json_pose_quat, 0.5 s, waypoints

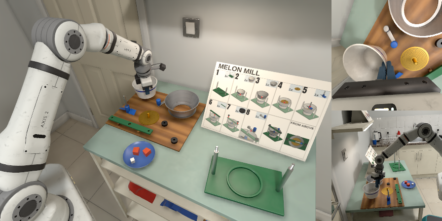R 651 275 104, 10 19 -98, -44 -87 -21, 3. Base. Camera 224 -432 693, 45 60 -66, 75 -65 -8
{"arm": {"position": [0.651, 0.275, 0.104], "rotation": [0.103, -0.968, 0.228, -0.028], "gripper": 0.003}, "base": [0.000, 0.000, 0.000]}

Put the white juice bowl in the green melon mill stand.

{"arm": {"position": [0.654, 0.152, 0.166], "rotation": [0.106, -0.967, 0.229, -0.029], "gripper": 0.000}}
